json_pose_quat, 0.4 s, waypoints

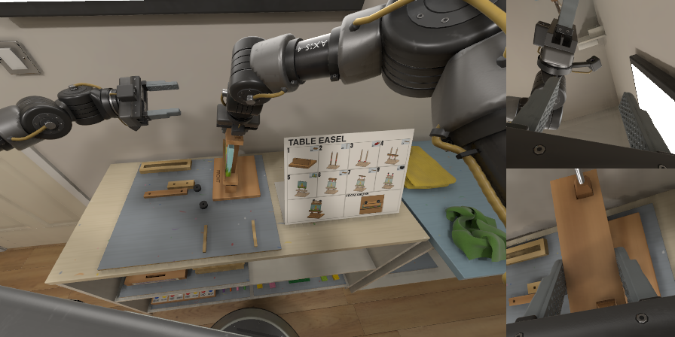R 617 150 1023, 52 29 -81, 26 -95 -18, 50. L 556 282 1147, 33 -94 -1, 82 28 50, 65. Camera 129 13 1380, 68 11 -73, 15 -99 0
{"right": {"position": [0.617, 0.150, 1.023], "rotation": [0.123, -0.945, -0.099, -0.286], "gripper": 0.050}, "left": {"position": [0.556, 0.282, 1.147], "rotation": [0.661, 0.546, 0.452, -0.246], "gripper": 0.065}}

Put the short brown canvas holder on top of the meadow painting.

{"right": {"position": [0.616, 0.151, 1.013], "rotation": [0.124, -0.945, -0.099, -0.288], "gripper": 0.040}, "left": {"rotation": [0.661, 0.547, 0.451, -0.245]}}
